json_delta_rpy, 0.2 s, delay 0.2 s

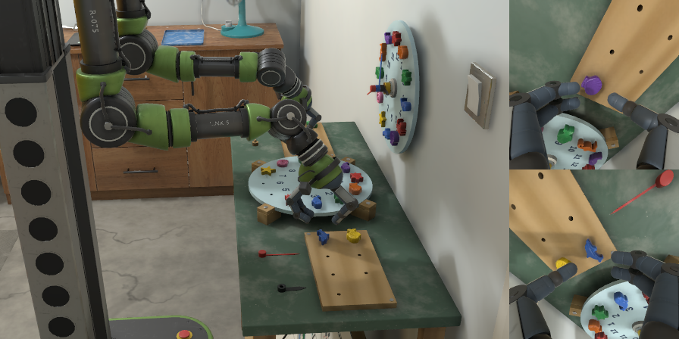R 488 -217 53, 6 -4 -100, -88 47 -7, 43, tips 0 -31 129, 12 30 131, -12 29 130. L 495 224 51, 6 3 -100, 90 42 7, 35, tips 0 26 129, 12 -26 131, -12 -26 131. Base. Camera 277 -1315 728, 6 89 -44, 100 -7 -1

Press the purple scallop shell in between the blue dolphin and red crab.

{"right": {"position": {"x": 0.0, "y": -0.2, "z": -0.5}, "grip": 0.35}}
